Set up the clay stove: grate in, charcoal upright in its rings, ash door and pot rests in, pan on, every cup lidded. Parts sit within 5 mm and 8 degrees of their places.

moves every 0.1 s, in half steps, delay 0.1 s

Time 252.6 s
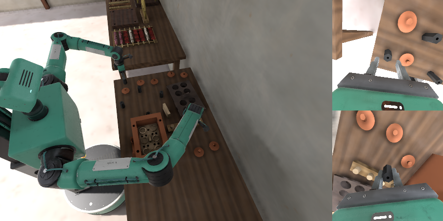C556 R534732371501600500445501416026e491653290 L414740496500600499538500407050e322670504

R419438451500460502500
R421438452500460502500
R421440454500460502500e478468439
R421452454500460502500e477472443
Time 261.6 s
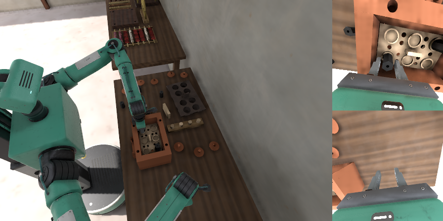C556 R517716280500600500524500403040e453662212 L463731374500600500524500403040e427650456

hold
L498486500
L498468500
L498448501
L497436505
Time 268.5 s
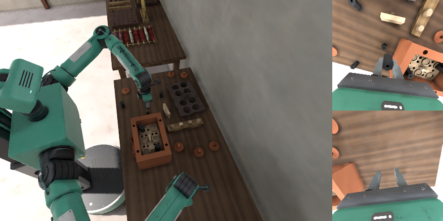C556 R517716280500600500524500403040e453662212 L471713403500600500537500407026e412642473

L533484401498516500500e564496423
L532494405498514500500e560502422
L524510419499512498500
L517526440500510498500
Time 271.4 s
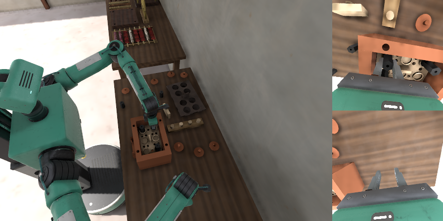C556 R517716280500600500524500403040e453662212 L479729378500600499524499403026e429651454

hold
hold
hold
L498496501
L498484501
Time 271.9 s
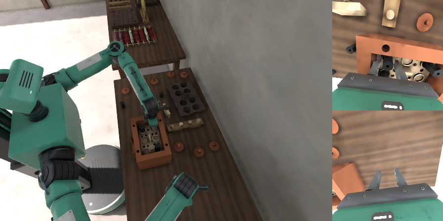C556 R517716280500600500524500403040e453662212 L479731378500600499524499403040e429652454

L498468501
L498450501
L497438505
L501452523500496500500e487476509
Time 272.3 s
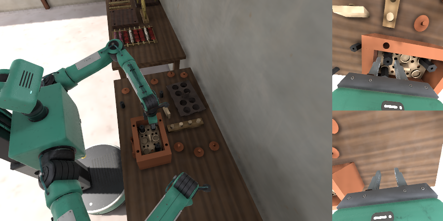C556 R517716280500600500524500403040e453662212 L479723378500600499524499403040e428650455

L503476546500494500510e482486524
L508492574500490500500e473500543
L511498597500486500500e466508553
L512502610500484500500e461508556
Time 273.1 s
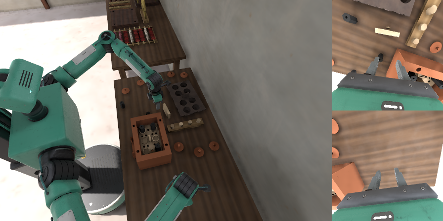C556 R517716280500600500524500403040e453662212 L484721417501600500542499409050e413650475

L512532608502484500500
L511534606502484500500
L511534606500486500500
L511534606500486500500
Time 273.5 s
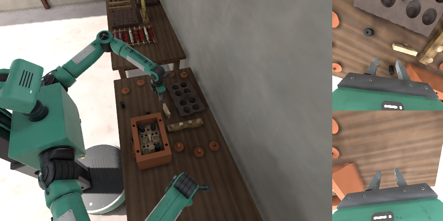C556 R517716280500600500524500403040e453662212 L487728437500600500551500414050e408653481

L512534602500486498500e483524518
L509532589502488499500e489516512
L506526567502490500500
L502524542
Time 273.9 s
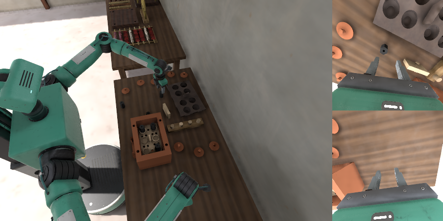C556 R517716280500600500524500403040e453662212 L489735457500600500558500419050e403658486

L499524520500498498500
L499516506500498498500
L498510501
hold
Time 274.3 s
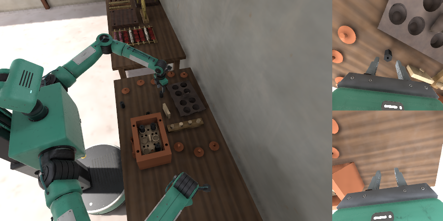C556 R517716280500600500524500403040e453662212 L490740461500600500560500420050e403662487

hold
hold
L498510500
L499526498
L499542498
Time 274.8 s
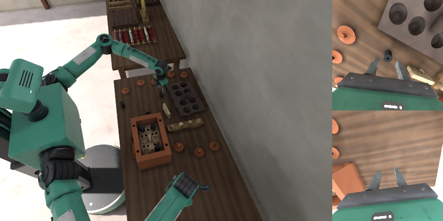C556 R517716280500600500524500403040e453662212 L490742461500600500560500420050e403663487

L498548500
L498544501
L498530500498500500500e510516494
L498516500
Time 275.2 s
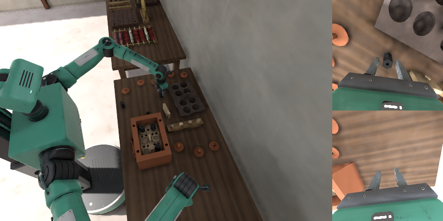C556 R517716280500600500524500403040e453662212 L490751461500600500560500420050e404668486

hold
hold
L498498501500500500464
hold
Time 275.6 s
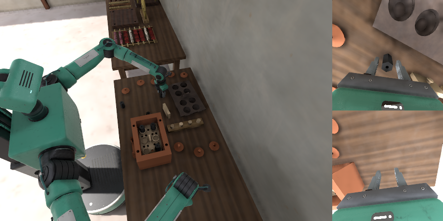C556 R517716280500600500524500403040e453662212 L490753461500600500560500420050e405668486

hold
hold
L498496501
L496484499
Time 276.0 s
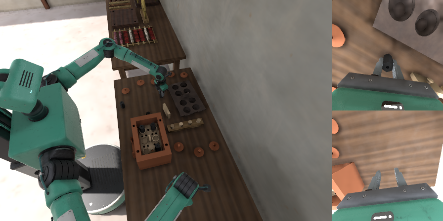C556 R517716280500600500524500403040e453662212 L490753461500600500560500420026e405668486

L497468495500502500500
L496450476500504500500
L496436452500506500500
L495432429500508500500e515460483
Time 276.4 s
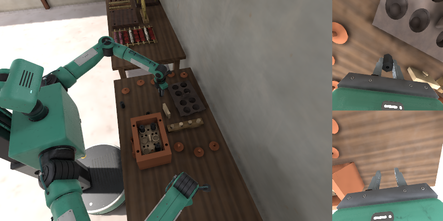C556 R517716280500600500524500403040e453662212 L490745457500600500559500419026e404665486

L493436414500510500500e520462478
L492440409500510500500e523466475
L492440409500510500500e526468471
L492440407498512500500e527466467
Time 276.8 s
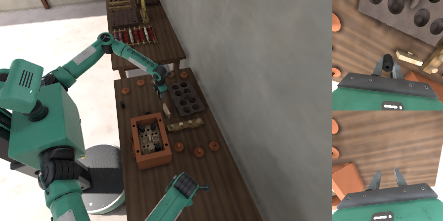C556 R517716280500600500524500403040e453662212 L489732439500600500553500415026e407657482

L492440407498512500500
L492440409500510500500
L492440407500510500500
L492448405500512500500
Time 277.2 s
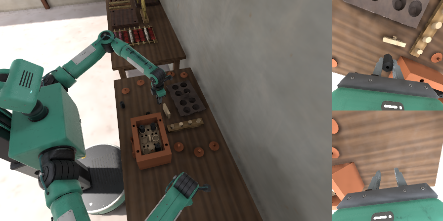C556 R517716280500600500524500403040e453662212 L487719419500600500546500411026e413650475

L492456401498512500500e535476449
L491470397498512500500e539478442
L491482395500512500500e543486436
L491494393500512500500e543496434
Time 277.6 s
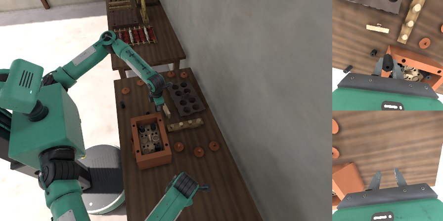C556 R517716280500600500524500403040e453662212 L486711397500600500538500407026e420644465

L491496393498514500500e542500432
L490498392498514500500e540502430
L491500397500512500500e537500427
L491510411500510500500
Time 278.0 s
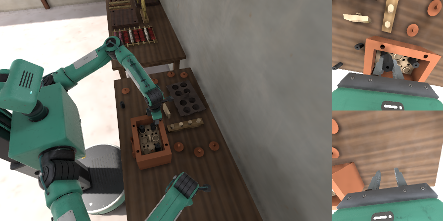C556 R517716280500600500524500403040e453662212 L484711374500600500528500404026e428643450

L492522432498508500500
L495534464
L497538487
L496530499
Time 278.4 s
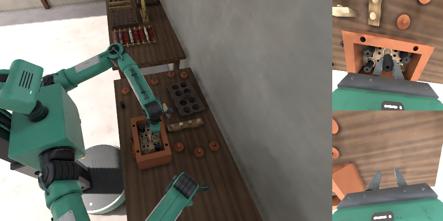C556 R517716280500600500524500403040e453662212 L484717361500600500524500403026e434645439

L496520501
L498510501
L498506501
hold
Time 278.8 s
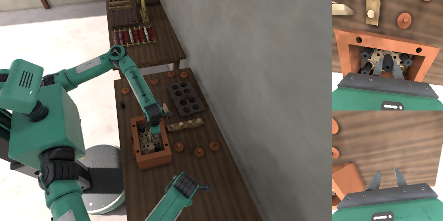C556 R517716280500600500524500403040e453662212 L483721361500600499524500403026e435648439

hold
hold
L498504501
L498512501
L496520501
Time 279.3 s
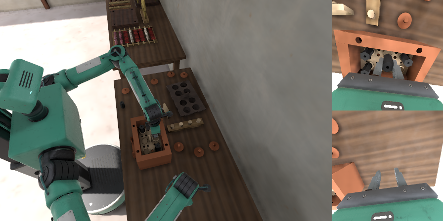C556 R517716280500600500524500403040e453662212 L483722361500600499524500403026e435649439

L496524501
L496526501e506512493
L496522501
L498518500
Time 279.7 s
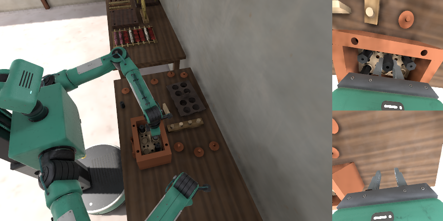C556 R517716280500600500524500403040e453662212 L483727361500600500524500403026e436651439

L498516501
L498512501
L498510501500502498514
hold
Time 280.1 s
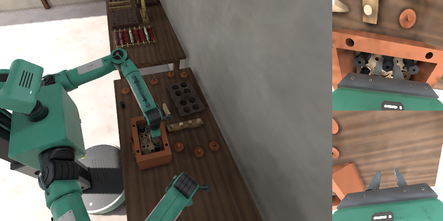C556 R517716280500600500524500403040e453662212 L483731361500600499524500403026e436653439

L496500499500500500500
hold
L498496501
L498484501
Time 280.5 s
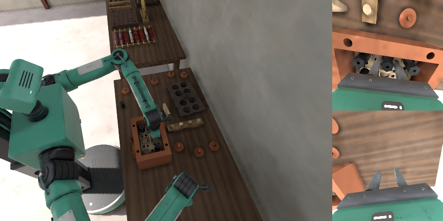C556 R517716280500600500524500403040e453662212 L483732361500600500524500403040e437653439

L498468501
L498448501
L497436503500502500500e492468498
L495448511500510500500
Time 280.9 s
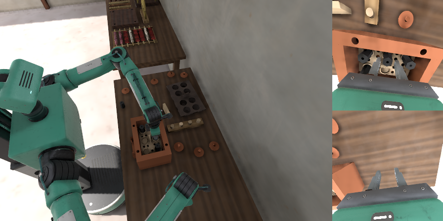C556 R517716280500600500524500403040e453662212 L483724361500600500523500403040e436651439

L493468519500518500510
L490488531500526500500
L487496536500534500500
L486498540500538500500
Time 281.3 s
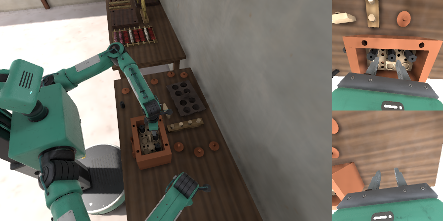C556 R517716280500600500524500403040e453662212 L482718366500600500508500400050e433647443

L484498539500540500500
L486498540500538500500e486504532
L487498538500538500500
L487498538500538498500
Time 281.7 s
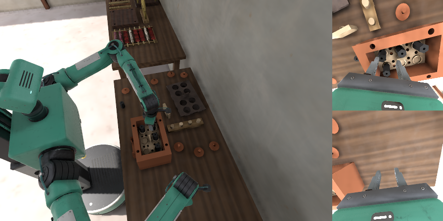C556 R517716280500600500524500403040e453662212 L479718374500600500479500402050e430648451

L484500539500538498500
L486500542500538500500
L486498540500538500500
L487498538502538500500e483504527
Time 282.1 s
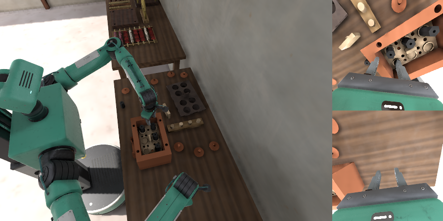C556 R517716280500600500524500403040e453662212 L477718383500600499452500412050e426650459

L487498538502538500500e484502525
L486498540500538500500e480506530
L486500540500538500500
L486502540500538500500
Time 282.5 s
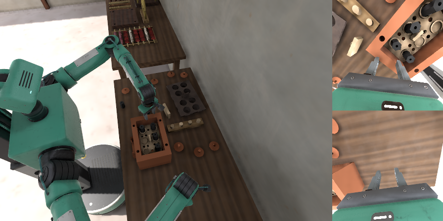C556 R517716280500600500524500403040e453662212 L474718391500600500429500430050e421651466

L486504540500538500500
L486510540500538500500
L486516540500538500500
L486524540500538500500
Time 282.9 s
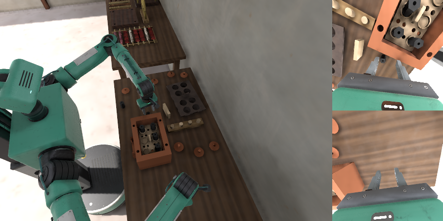C556 R517716280500600500524500403040e453662212 L472720399500600500412500453050e417654473

L486530540500538498500e479518526
L487542538500538500500e479520526
L487552538500536500500
L486554532500532500500
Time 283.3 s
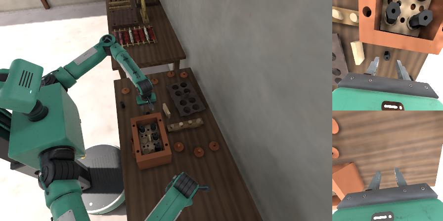C556 R517716280500600500524500403040e453662212 L469730408500600499401500483050e411660480

L489546526500526498500
L492536517500516500500
L496528509500506500500
L497518503
